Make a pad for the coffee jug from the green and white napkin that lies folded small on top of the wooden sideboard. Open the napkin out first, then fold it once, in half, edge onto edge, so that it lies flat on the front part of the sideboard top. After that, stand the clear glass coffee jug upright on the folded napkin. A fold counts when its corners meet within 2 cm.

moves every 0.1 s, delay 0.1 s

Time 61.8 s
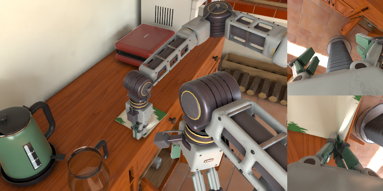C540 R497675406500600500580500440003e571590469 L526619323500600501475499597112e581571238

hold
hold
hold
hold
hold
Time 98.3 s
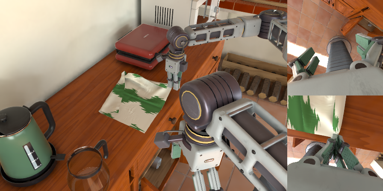C540 R537669467500600500556500583001e636604487 L526619323500600501475499597112e581571238

R512517499
R508511498
R505505498
hold
hold
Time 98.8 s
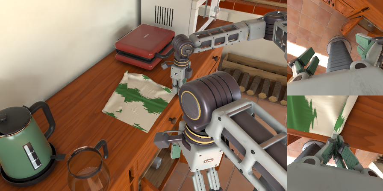C540 R541675467500600500554500584001e640605486 L526619323500600501475499597112e581571238

hold
hold
hold
hold
R500498499
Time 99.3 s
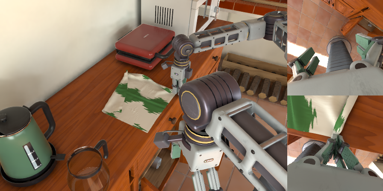C540 R541675467500600500554500584001e639605486 L526619323500600501475499597112e581571238

hold
hold
hold
R503498501500499500532
R503497503
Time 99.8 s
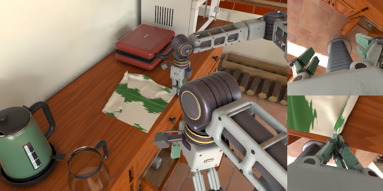C540 R541674467500600500554500584009e639605486 L526619323500600501475499597112e581571238

R503496502
R501494500500500500522
R499481496
R497470493e495501501
R499476494e495504500
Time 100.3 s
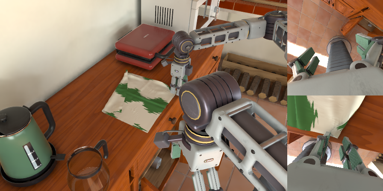C540 R540668467500600500554500584038e639605486 L526619323500600501475499597112e581571238

Re496502500
R501498499
hold
hold
hold
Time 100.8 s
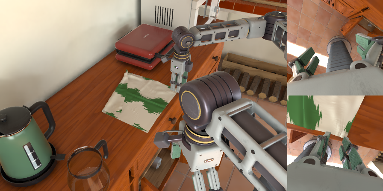C540 R540666466500600500554500584038e639605486 L526619323500600501475499597112e581571238

hold
hold
hold
R494490496500501501500
R486483492500503501500
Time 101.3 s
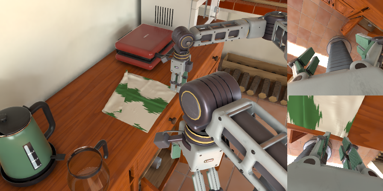C540 R538663465500600499554501584038e638605487 L526619323500600501475499597112e581571238

R477480486501509500500
R469482482501516500497
R459488477500521500497e448490499
R452495474500524500500
R449497472500526501500
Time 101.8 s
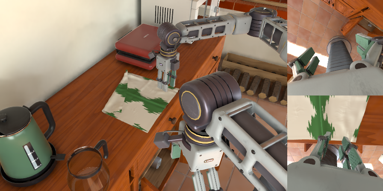C540 R520658456501600500577500564035e616600487 L526619323500600501475499597112e581571238

R449498471500526501500
R449498471500526501500
R449498471501526501500
R451503472501525501500
R454508474500524501500
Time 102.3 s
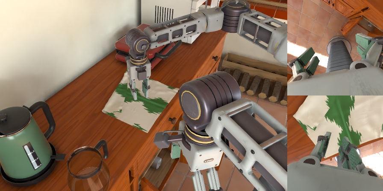C540 R491658442501600500598499521035e585590478 L526619323500600501475499597112e581571238

R461512478500521502500e457493471
R468512482500517502500e466494474
R477509487500513502500
R484506491500510501500
R493503496
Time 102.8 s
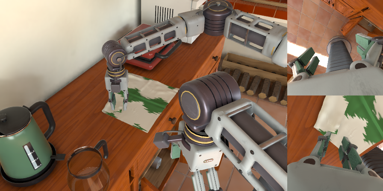C540 R475664433501600500600499491035e569588466 L526619323500600501475499597112e581571238

R499500498500501501500
hold
hold
hold
hold
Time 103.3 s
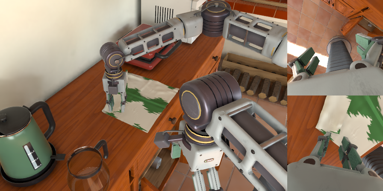C540 R474665433500600500600500490035e568588466 L526619323500600501475499597112e581571238

hold
R502498500
hold
hold
hold
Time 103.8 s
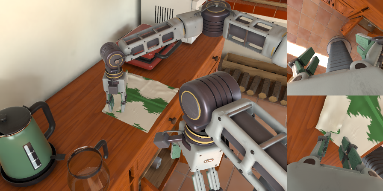C540 R474665433500600500600500491035e569588466 L526619323500600501475499597112e581571238

R498509504499499500492
R495520508498499500500
R496523506498499500500
R499516502
R501506500
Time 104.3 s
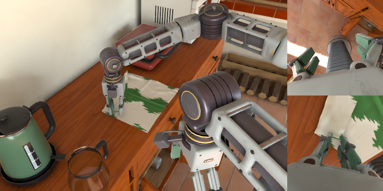C540 R472674435500600497600499492027e567591465 L525619323500600501475499597112e581571238

R502500499
hold
hold
hold
hold
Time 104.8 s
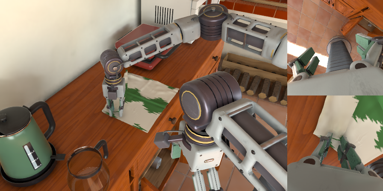C540 R472674435500600497600500492027e567591465 L526619323500600501475499597112e581571238

hold
R502499500
hold
R502499499
R501499499
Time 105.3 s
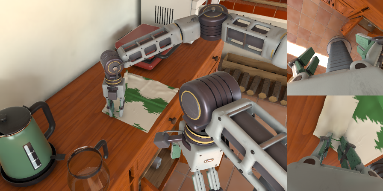C540 R472675435500600497600500492027e567591465 L526619323500600501475499597112e581571238

hold
R501499499
hold
R502499499
R502498499
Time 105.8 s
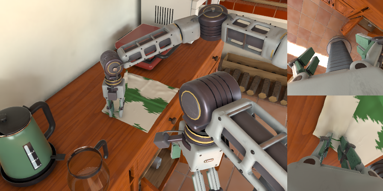C540 R472675435500600497600500492027e567591465 L526619323500600501475499597112e581571238

hold
R501498500
hold
hold
hold
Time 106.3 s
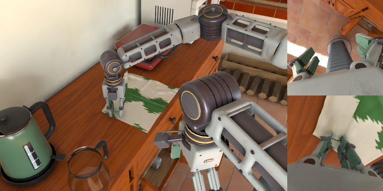C540 R472675435500600497600500492027e567591465 L526619323500600501475499597112e581571238

hold
R502499499500500501490
R502500499500500501490
R502500500500500500490
R501500500500500500491
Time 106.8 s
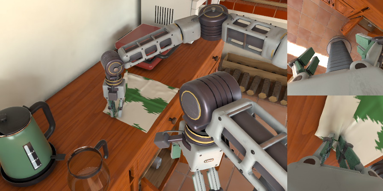C540 R472675435499600497600500492017e567591465 L526619323500600501475499597112e581571238

R501500500500500500492
hold
R502499500500500500495
hold
hold
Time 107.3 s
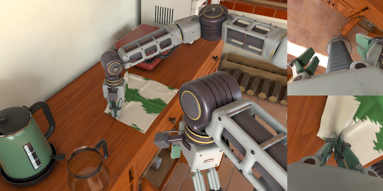C540 R472676435499600497600500492002e567592465 L526619323500600501475499597112e581571238

R500494499
R498489499
R496484499
R496482499
R499487499
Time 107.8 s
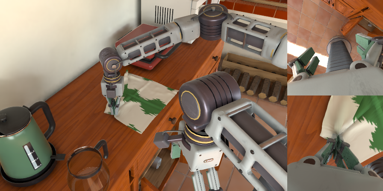C540 R470670435499600497600500492002e566590464 L526619323500600501475499597112e581571238

hold
R501498500
hold
hold
hold
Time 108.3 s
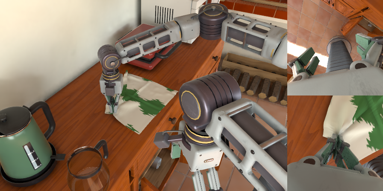C540 R470670436500600497600500492002e566590464 L526619323500600501475499597112e581571238

hold
R499501500
R496503500500500500536
R497503499
R500500499
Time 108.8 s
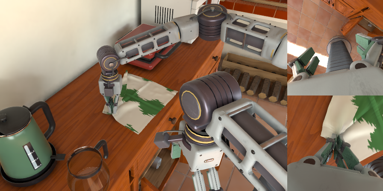C540 R469671436500600497600500492026e565591463 L526619323500600501475499597112e581571238

hold
hold
hold
R502498499500500500506
R501497499
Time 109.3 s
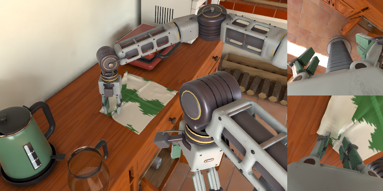C540 R469671436500600497600500492038e565591463 L526619323500600501475499597112e581571238

R501494500
R502483503
R502474506
R502479504
R502490501
